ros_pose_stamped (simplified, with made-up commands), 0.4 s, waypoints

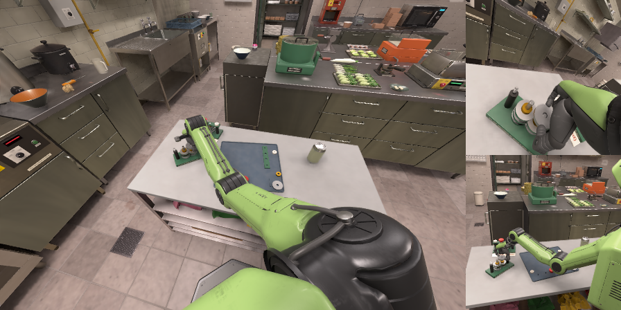R 708 -114 71, 0 3 -100, 100 6 0, 26, tips 16 20 107, 16 75 107, 6 45 63, -10 44 55. Head -28 49. Camera 119 -37 633, 58 -31 -75, -48 -88 0
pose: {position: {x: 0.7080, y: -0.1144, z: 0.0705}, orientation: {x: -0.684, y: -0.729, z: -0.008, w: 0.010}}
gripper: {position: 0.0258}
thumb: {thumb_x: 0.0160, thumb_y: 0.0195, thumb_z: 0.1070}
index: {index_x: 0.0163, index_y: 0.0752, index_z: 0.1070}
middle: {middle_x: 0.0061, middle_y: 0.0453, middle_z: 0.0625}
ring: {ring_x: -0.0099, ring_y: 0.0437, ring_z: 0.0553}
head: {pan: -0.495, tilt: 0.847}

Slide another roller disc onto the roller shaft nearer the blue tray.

pose: {position: {x: 0.7082, y: -0.1146, z: 0.0610}, orientation: {x: -0.684, y: -0.729, z: -0.007, w: 0.008}}
gripper: {position: 0.0107}
thumb: {thumb_x: 0.0169, thumb_y: 0.0320, thumb_z: 0.1026}
index: {index_x: 0.0177, index_y: 0.0621, index_z: 0.1030}
middle: {middle_x: 0.0062, middle_y: 0.0454, middle_z: 0.0624}
ring: {ring_x: -0.0098, ring_y: 0.0437, ring_z: 0.0553}
